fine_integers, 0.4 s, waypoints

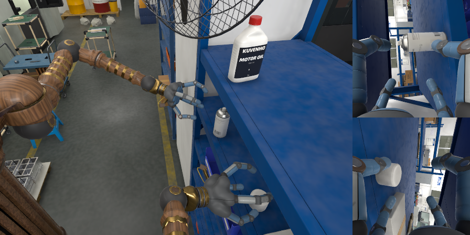R 808 -51 94, 96 10 -26, 25 -68 68, 116, tips 0 -68 179, 67 0 179, 0 67 179, -67 0 179. L 730 404 132, 82 -56 -14, -48 -53 -70, 116, tips 0 68 178, 68 0 179, 0 -67 179, -68 0 179. Camera 506 -382 746, 11 75 -65, 99 -15 -1
80813,-5077,9438,19972,9497,15985,11563,0,-6778,17874,6750,2,17880,0,6744,17881,-6748,2,17880,72981,40380,13180,-17596,14627,-19744,11568,0,6778,17846,6759,4,17859,2,-6750,17863,-6765,-1,17860

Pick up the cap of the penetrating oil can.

85417,-5054,6509,19925,9775,16075,11510,0,-6697,17810,6823,3,17877,0,6823,17877,-6820,2,17876,72927,40359,13152,-17596,14633,-19744,11608,0,6774,17822,6820,3,17862,3,-6820,17866,-6786,-1,17864
